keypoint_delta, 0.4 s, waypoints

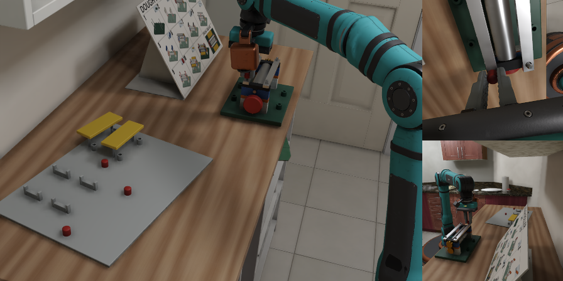R 141 674 1375, 0 100 0, 96 0 -28, 15. Camera 807, 3 55 84, 100 -6 0

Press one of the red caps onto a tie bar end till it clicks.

R500520498513500496487500504
